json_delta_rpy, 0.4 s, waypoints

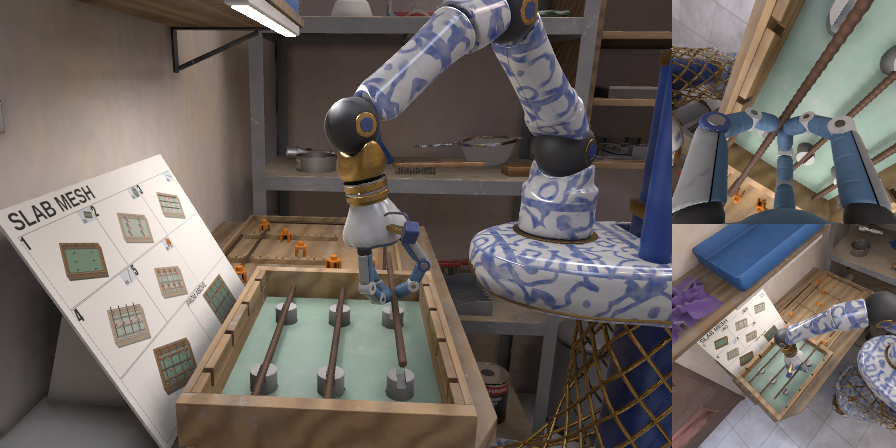R 405 342 89, -23 -1 -97, 97 0 -23, 4, tips 0 -15 133, 5 5 133, -6 5 133. Base. Camera 448 1049 390, 5 -96 -26, -100 -5 1

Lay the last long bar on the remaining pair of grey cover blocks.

{"arm": {"position": {"x": -5.3, "y": 25.5, "z": -17.4}, "rotation": {"roll": 0.4, "pitch": -0.1, "yaw": -0.1}, "grip": 0.05, "thumb": {"thumb_x": 0.0, "thumb_y": 17.0, "thumb_z": -12.0}, "index": {"index_x": -20.1, "index_y": -14.0, "index_z": -21.0}, "middle": {"middle_x": 20.0, "middle_y": -13.0, "middle_z": -22.0}}, "base": {"forward": 0.0, "left": -0.4, "turn_left": 0.0}}
